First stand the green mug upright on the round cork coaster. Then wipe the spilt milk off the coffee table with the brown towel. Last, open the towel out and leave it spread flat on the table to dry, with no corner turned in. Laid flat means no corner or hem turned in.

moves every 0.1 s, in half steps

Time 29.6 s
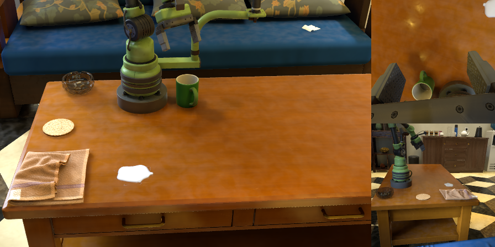C533 R501647575529585456413504451094

R500500500500500500460
R502504501504506498460
R503508500511516496468
R506514499519530495500
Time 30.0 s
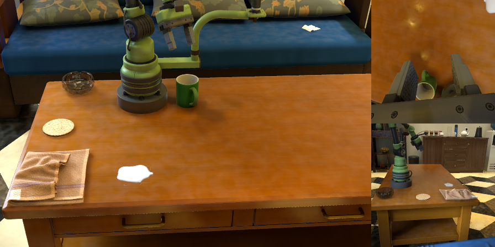C533 R501648575528586458410508456052

R508520499528542493500
R512526501533552493500
R513530503535558494500
R513530503534560495500
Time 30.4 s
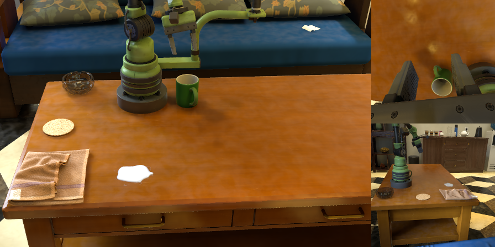C533 R503652575519593468402517490052

R513530503532560497500
R512532504531562499500
R512532507530562500500
R512532507529562502500
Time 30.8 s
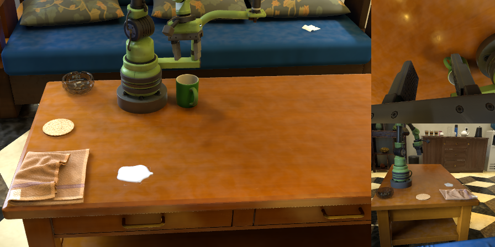C533 R505658576510598482406515530052

R511532508528562503500
R511532508527564508500
R510532510526564509500
R512532511524564511500
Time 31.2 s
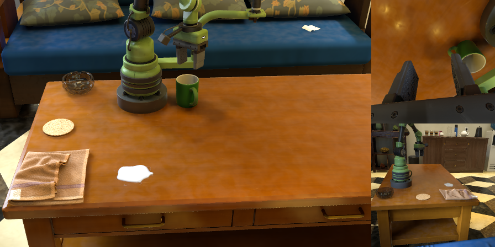C533 R507664577501600496425503566052

R512532511522564511500
R510532513521564516500
R509532514519564517500
R511532516518564519500
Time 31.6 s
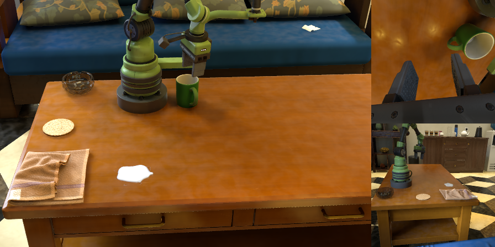C533 R509669579493599509453489588052

R511534516517564521500
R509534517515564524500
R509532517513562525500
R509532517514562528500
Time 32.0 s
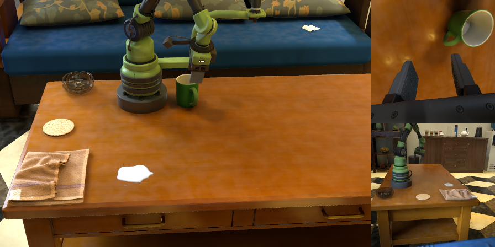C533 R511675582485596523493476597052

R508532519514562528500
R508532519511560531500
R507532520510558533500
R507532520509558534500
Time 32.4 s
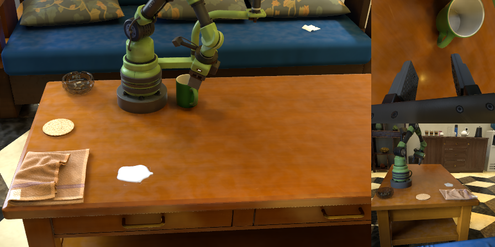C533 R512682586478590538539472588052

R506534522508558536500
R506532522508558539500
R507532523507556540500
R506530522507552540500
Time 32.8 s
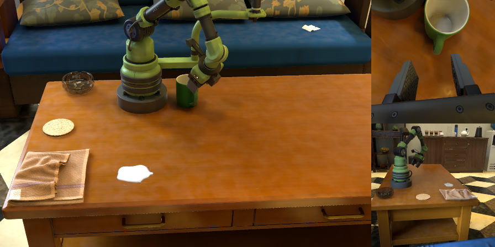C533 R513688590473581551572482567052

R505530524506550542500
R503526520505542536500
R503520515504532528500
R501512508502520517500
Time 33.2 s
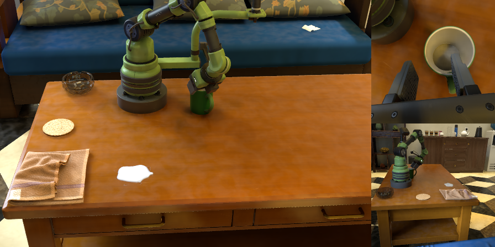C533 R514691593470573561589498546051

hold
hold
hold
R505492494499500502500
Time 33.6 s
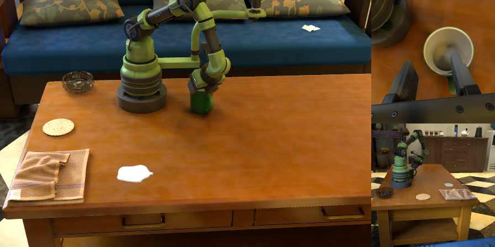C533 R514691593471573562590499543051

R514480485499502502500
R529486465499508502500
R542504449497514500500
R546518442499516502500
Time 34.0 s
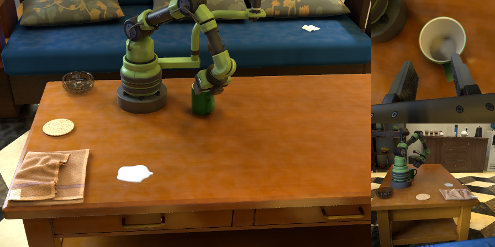C533 R520690587474573563592500538052

R542520452500514500500
R527514468
hold
R504502495
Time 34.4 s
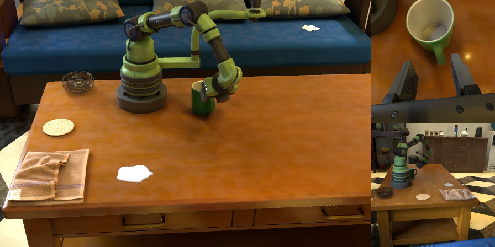C533 R524692582477573565594500534052

hold
hold
R502522507492492497500
R503544512485486493500
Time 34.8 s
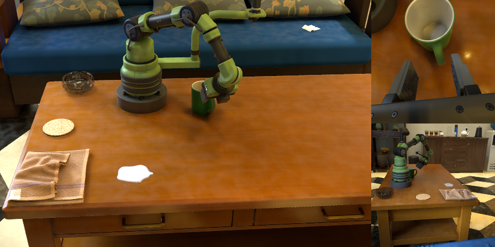C533 R524694582476575562593500536052

R504560518480480493500
R503560520482480491500
R503554520486486492500
R502544517492492497500
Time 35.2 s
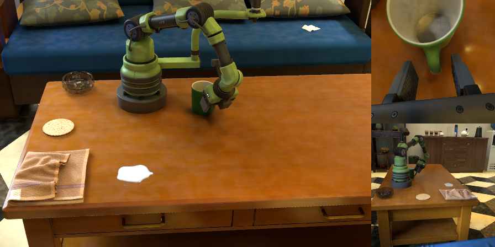C533 R525705586474582552589500546052

R503528512
hold
hold
R500500500500500500460
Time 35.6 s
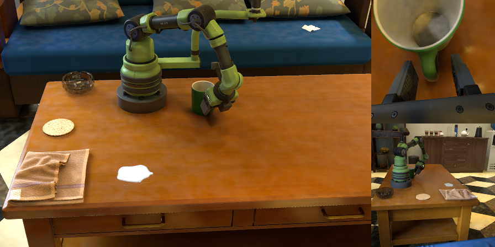C533 R525707587473582551588500547052

R500500500500500500460
R500500500500500500460
R500500500500500500474
hold
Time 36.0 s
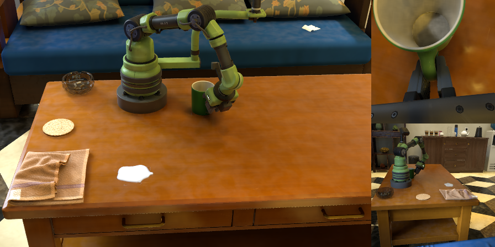C533 R525707587473582551588500547014

hold
R500498500
R500488500
R500476500
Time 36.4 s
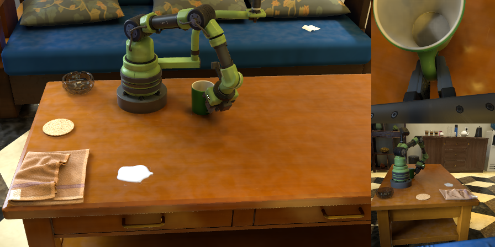C533 R525707587473582550588500547014

R500466500
R499466502
R500474500
R500486500
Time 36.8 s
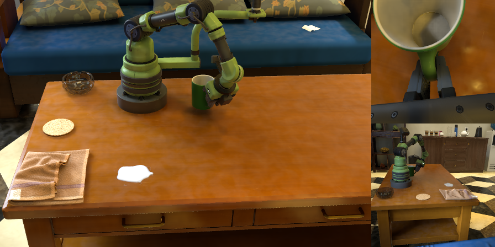C533 R525701587473582550588500547014

hold
hold
R472496484503492500500
R441494468503484500500
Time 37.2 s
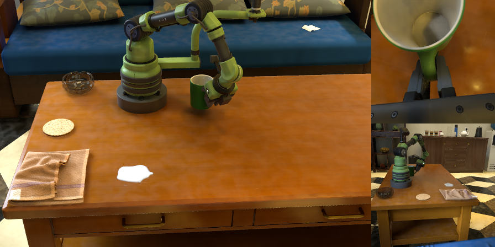C533 R523701585472582550587500549014

R404492447502472501500
R383492436502466501500
R368492432502460501500
R361492434502458501500
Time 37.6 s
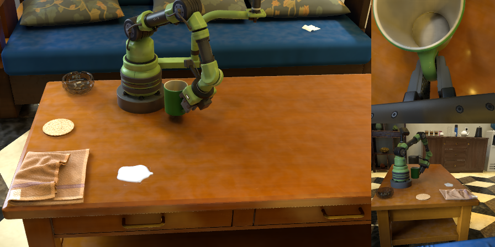C533 R505700576464582545577499563014

R358492439500456503500
R354492447500454503500
R353492456500454503500
R350494466502456501500
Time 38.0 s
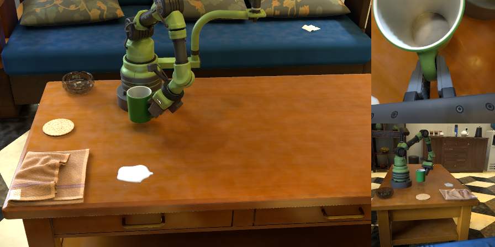C533 R476699565452582531554500584014

R350496479502458501500
R349496490500460503500
R349498503500460503500
R351498514500462503500
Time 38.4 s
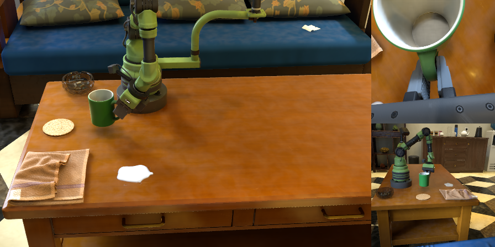C533 R449699563446582518532500595014

R355500525500462503500
R361502530500462503500
R373504529502464501500
R385508525502466501500
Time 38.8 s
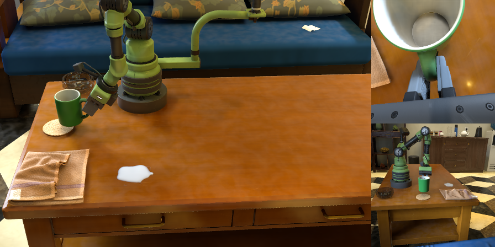C533 R427699567444582507511500599014

R418520518500476503500
R453532512
R481534505
R492528501499500502538
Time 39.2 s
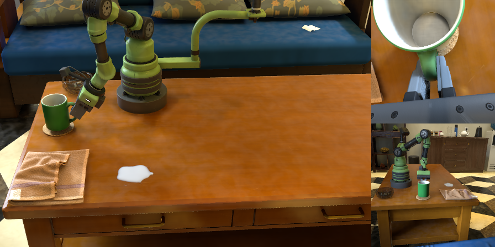C533 R416704570443582501501499600014

hold
R500506500
R500502500500500500500
hold
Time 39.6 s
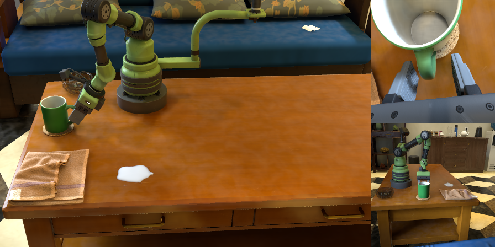C533 R416706570442582501501500600052

R500500500
hold
hold
R513468500
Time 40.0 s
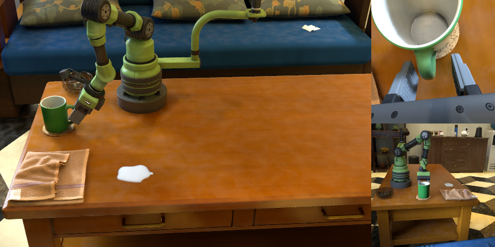C533 R416706570442582501501500600052

R524436495
R523410473
R514408445500502500504
R496430416496506499500
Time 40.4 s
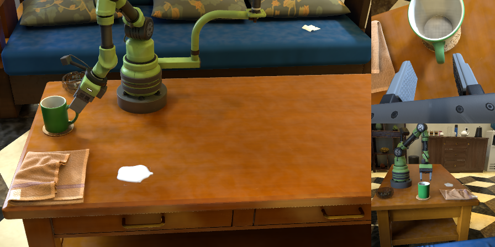C533 R419691564442581501502500600056

R480460404490514500500
R473484419480532503500
R476494442471548505500
R480500460465558506500
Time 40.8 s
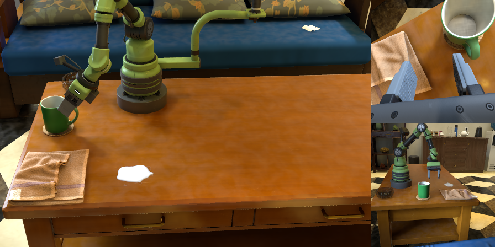C533 R415688551441581503518510598056

R481500463461560505500
R479502464462562504500
R478504463462562504500
R481506463463562502500
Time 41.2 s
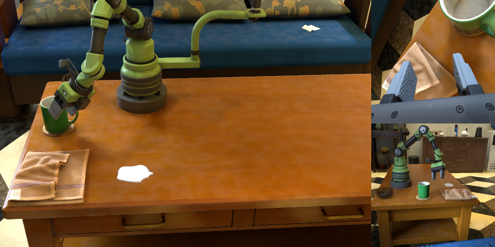C533 R411688544441581507556534575056

R482508464463560502500
R487508465463560499500
R488510466463560499500
R491510466463560499500
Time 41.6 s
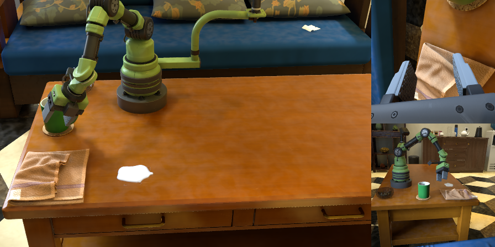C533 R409689538444582510576547545056

R494512465464562498500
R497512465464562495500
R497514465464562495500
R499514464464562495500
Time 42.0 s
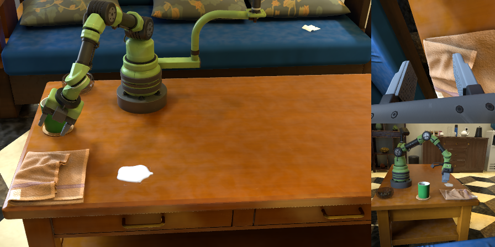C533 R408692531451587512587550495056

R501514463465560493500
R505514461464560491500
R508514460466560489500
R509514459467562487500
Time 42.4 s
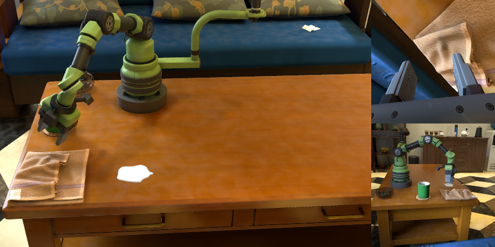C533 R409695524461591509579539453056

R512514458465562486500
R513512457467560485500
R514510455466560482500
R514508455467558480500
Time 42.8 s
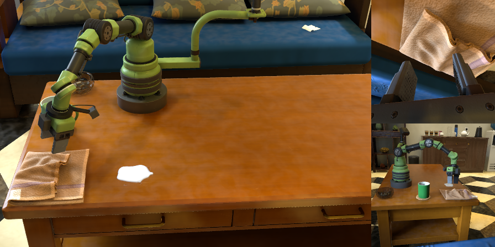C533 R411697517473596503557519420056

R516508457470556480500
R515506464476546482500
R513504473484534485500
R508502483489520492500
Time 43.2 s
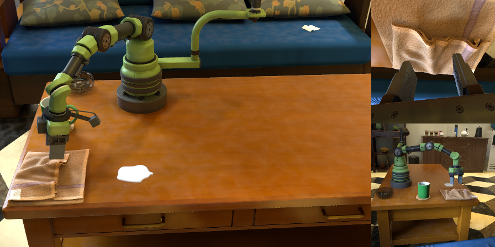C533 R414698511483598495535502406056

hold
hold
hold
R498526503500498503500
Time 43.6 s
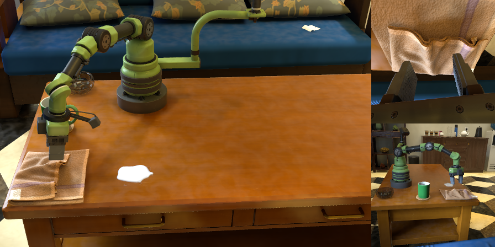C533 R414698510483598494532500405056

R495554504499500504500
R495566506498500506500
R496558505
R498544503
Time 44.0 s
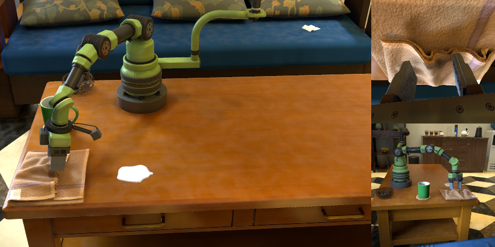C533 R413708511481598493533500405056

R500534500
R500520500
R500508500500500500486
R500502500501500498500
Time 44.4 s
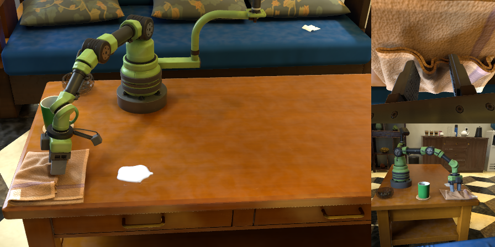C533 R413712511481598493533500405042

R500500500501500498490
R500500500501500498490
R500500500500500497490
R500500500500500497490
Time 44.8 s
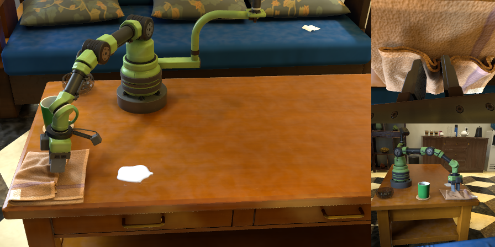C533 R413712511482598494533500405022

R500500500501500498490
R500500500501500498490
R500500500502500497492
R500500500501500496494
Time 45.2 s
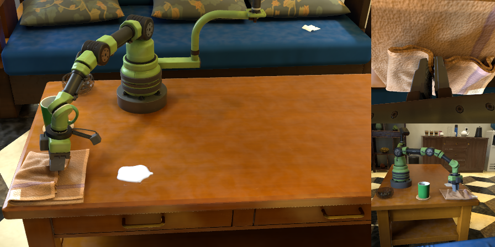C533 R413712511483598494532500405008

hold
hold
hold
hold
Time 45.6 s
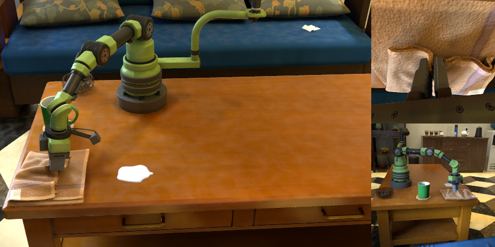C533 R413712511484599494533500405008

hold
R527496498502510494500
R554490496505520486500
R578488497506524479500
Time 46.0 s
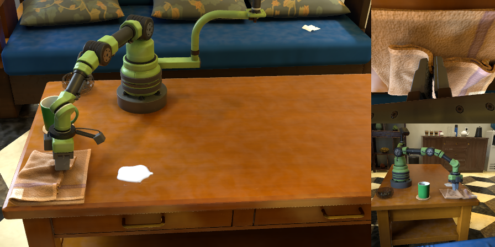C533 R419711510489599497526500403008

R587490498505524474500
R593492503507518468500
R598492504508514463500
R601494506508510460500
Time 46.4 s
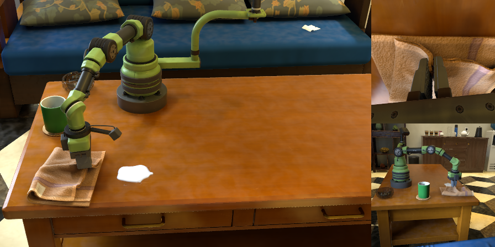C533 R433709511505600501516500401008

R601498506506508459500
R599508505504506458500
R598516504506506456500
R598520504504506458500
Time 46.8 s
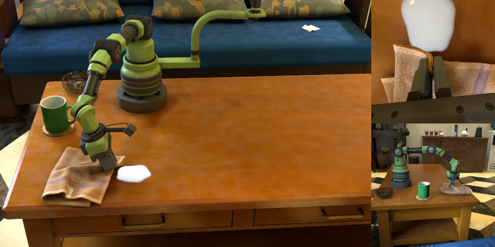C533 R453711512534594504511500401008

R596518503505506461500
R594514502503506467500
R593508500502506471500
R586504500500506480500
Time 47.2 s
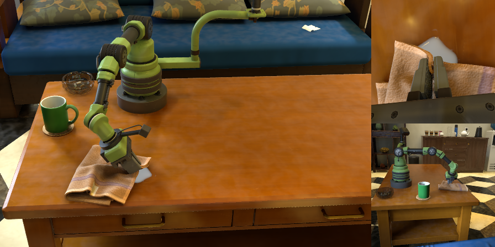C533 R470713512552585504508500400008

R576502500501504486500
R568502499502504491500
R563502500502504494500
R556500500500504497500
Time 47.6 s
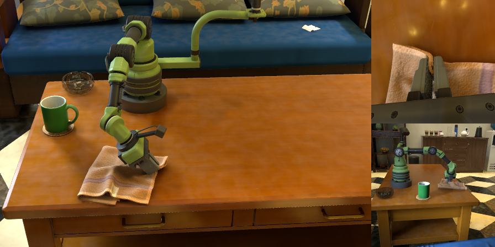C533 R483714512556582503506500400008

R551500499500504497500
R550500500
R550500500
R550500500
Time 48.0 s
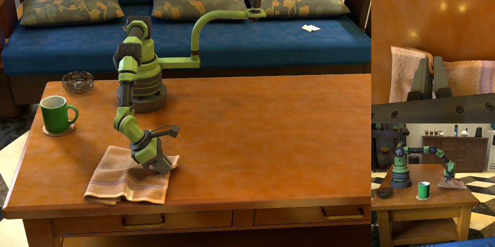C533 R491713512557582503504500400008

R550500500
R550500500500502497500
R548500499
R550500500
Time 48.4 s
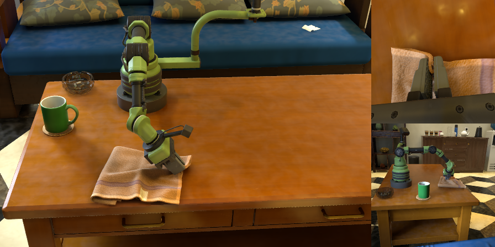C533 R501713512558582502504500400008

R548500499
R550500500500502497500
R550500500501504496500
R550500500501504496500
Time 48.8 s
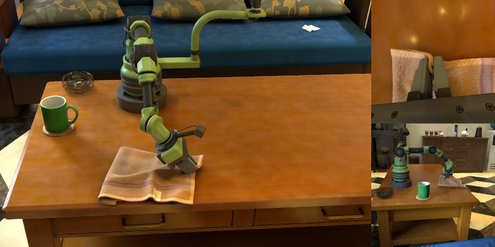C533 R510713512559581502503500400008

R551500499499504494500
R551500499499504494500
R550500500499504494500
R550500500500506493500
